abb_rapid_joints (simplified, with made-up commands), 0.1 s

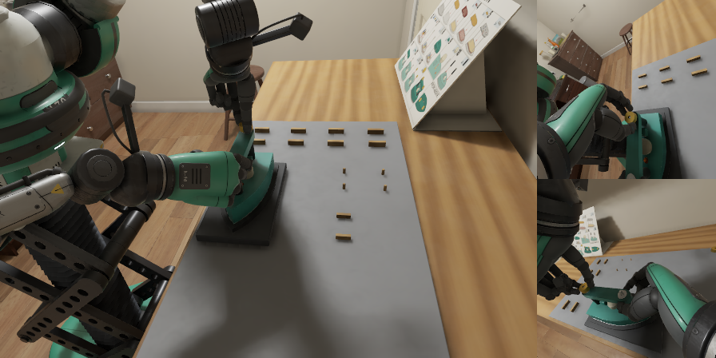R joints 95 72 -100 134 43 -24 109, 447 -46 121, 0 82 -58, 100 0 1, 13, tips 15 27 124, 15 64 125, 7 45 63, -10 43 56, -22 42 51. L joints 137 1 -130 84 132 -102 172, 446 60 145, 1 0 -100, 41 -91 0, 21, tips 15 -27 125, 24 -64 125, 6 -63 125, -10 -40 66, -22 -39 59. Torso joints 229. Base. Camera 615 -492 442, -19 78 -60, 98 18 -9
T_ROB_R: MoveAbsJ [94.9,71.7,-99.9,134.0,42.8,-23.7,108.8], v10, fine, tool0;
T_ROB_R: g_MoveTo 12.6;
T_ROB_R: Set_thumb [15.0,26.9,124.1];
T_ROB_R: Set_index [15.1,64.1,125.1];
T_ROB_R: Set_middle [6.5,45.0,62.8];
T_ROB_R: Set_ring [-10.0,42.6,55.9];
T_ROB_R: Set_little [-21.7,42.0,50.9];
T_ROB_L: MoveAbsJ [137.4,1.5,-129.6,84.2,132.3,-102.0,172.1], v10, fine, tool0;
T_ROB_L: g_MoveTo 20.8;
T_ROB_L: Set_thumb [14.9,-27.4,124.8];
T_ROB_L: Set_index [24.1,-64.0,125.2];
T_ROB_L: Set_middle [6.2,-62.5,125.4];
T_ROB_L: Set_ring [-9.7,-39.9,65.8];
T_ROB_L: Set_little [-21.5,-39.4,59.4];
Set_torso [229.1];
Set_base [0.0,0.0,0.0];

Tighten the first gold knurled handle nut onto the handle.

T_ROB_R: MoveAbsJ [94.8,71.8,-99.9,134.0,42.8,-23.7,108.8], v10, fine, tool0;
T_ROB_R: g_MoveTo 0.0;
T_ROB_R: Set_thumb [16.3,46.8,118.1];
T_ROB_R: Set_index [18.1,46.8,119.2];
T_ROB_R: Set_middle [6.5,45.1,62.8];
T_ROB_R: Set_ring [-10.5,42.1,56.4];
T_ROB_R: Set_little [-21.3,42.0,50.8];
T_ROB_L: MoveAbsJ [139.4,3.0,-127.4,91.4,123.4,-98.8,161.9], v300, fine, tool0;
T_ROB_L: g_MoveTo 19.5;
T_ROB_L: Set_thumb [14.7,-26.8,124.6];
T_ROB_L: Set_index [24.1,-59.6,125.2];
T_ROB_L: Set_ring [-9.8,-40.4,65.9];
T_ROB_L: Set_little [-21.5,-39.5,59.2];
Set_base [0.1,-0.1,0.0];
